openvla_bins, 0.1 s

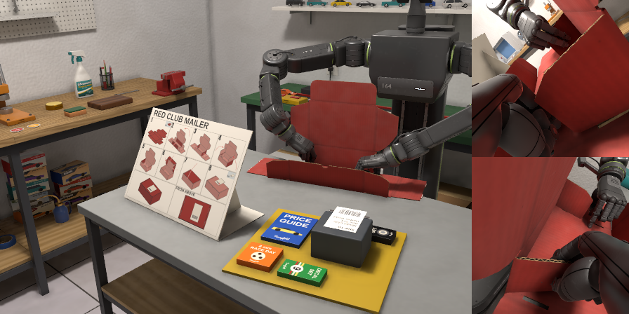R 249 8 1665, 20 76 62, 85 18 -50, 0, tips 1 47 99, 20 45 105, 7 52 107, -9 36 47, -18 36 42. L 405 77 1532, -27 86 44, 91 38 -19, 0, tips 18 -37 68, 14 -44 106, 5 -36 63, -8 -34 55, -19 -32 50. Base. Camera 645, -4 -93 -36

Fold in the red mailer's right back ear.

128 132 129 128 128 128 0 128 128 128 128 128 128 128 128 128 128 128 128 128 128 128 128 128 128 128 128 128 0 128 128 128 128 128 128 128 128 128 128 128 128 128 128 128 128 128 128
